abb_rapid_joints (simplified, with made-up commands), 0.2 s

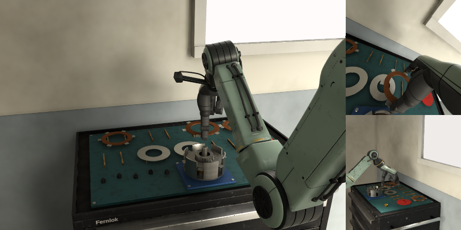R joints 2 18 113 -13 -95 21, 653 -52 90, 4 3 -100, 89 -47 2, 72, tips 19 -5 149, 19 118 150, 8 53 77, -13 51 68. Torso joints 747. Base. Camera -142 362 476, 87 -34 -37, -37 -93 0
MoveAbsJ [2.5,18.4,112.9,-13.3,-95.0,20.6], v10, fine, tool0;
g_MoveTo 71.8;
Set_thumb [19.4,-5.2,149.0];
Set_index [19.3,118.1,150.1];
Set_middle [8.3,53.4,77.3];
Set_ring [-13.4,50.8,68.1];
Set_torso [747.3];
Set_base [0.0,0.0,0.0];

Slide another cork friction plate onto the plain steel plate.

MoveAbsJ [0.8,15.1,122.0,-13.7,-101.4,21.0], v300, fine, tool0;
g_MoveTo 56.8;
Set_thumb [19.5,2.7,150.4];
Set_index [19.4,110.8,151.6];
Set_middle [8.3,53.5,77.3];
Set_ring [-13.4,50.9,68.0];
